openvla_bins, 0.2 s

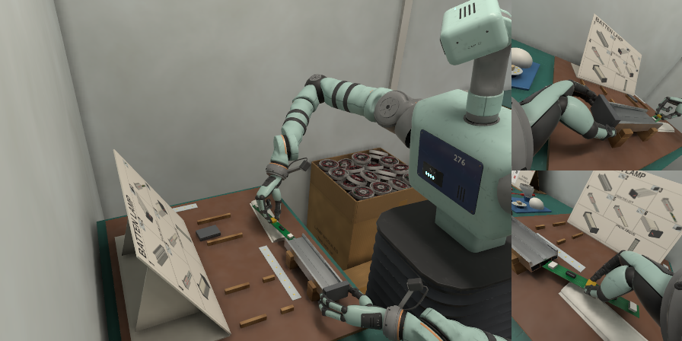R 46 130 1096, 21 97 11, -84 24 -48, 4, tips 14 27 104, 13 49 106, 5 38 53. L 175 266 861, -37 -23 90, 93 -17 33, 54, tips 13 -6 105, 17 -73 105, 4 -73 105. Base. Camera 1532, 0 -87 -49

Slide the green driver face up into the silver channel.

127 130 126 128 128 128 0 128 128 128 128 128 128 128 128 128 128 128 128 128 128 128 122 128 128 128 128 128 128 128 128 128 128 128 128
